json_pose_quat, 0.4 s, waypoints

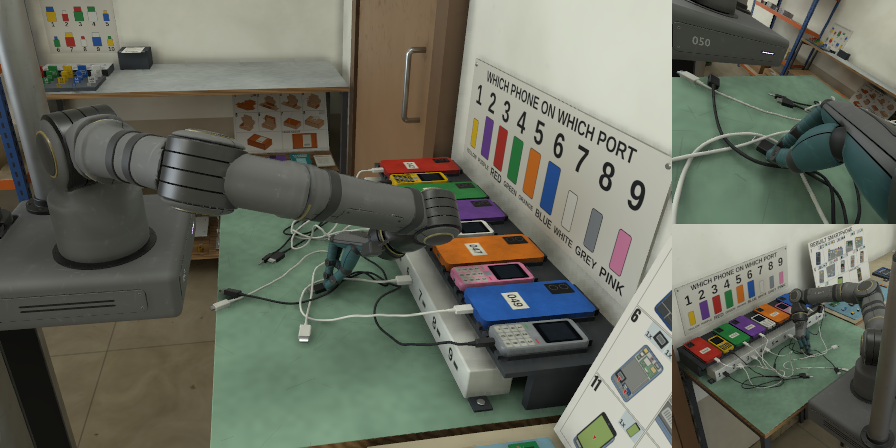R 401 -59 18, -40 -3 -92, -42 90 16, 0, tips 16 36 104, 14 44 106, 5 38 54. Base. Camera 297 -776 502, 14 88 -46, 99 -15 1
{"arm": {"position": [0.401, -0.059, 0.018], "rotation": [0.202, 0.226, -0.952, -0.034], "gripper": 0.000, "thumb": [0.016, 0.036, 0.104], "index": [0.014, 0.044, 0.106], "middle": [0.005, 0.038, 0.054]}, "base": [0.000, 0.000, 0.000]}

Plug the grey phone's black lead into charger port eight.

{"arm": {"position": [0.407, -0.066, 0.017], "rotation": [0.202, 0.226, -0.952, -0.032], "thumb": [0.013, 0.043, 0.103], "index": [0.015, 0.036, 0.103], "middle": [0.005, 0.038, 0.055]}}
